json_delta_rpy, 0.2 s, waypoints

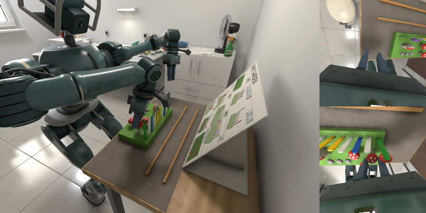R 405 -93 86, -25 -7 -96, 27 -96 0, 29. L 396 262 129, 11 -25 -96, -13 -96 23, 24. Base. Camera 671 -448 432, -37 76 -54, 90 44 0

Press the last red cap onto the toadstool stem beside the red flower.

{"right": {"position": {"x": 0.9, "y": -0.5, "z": -3.0}, "grip": 0.00}}
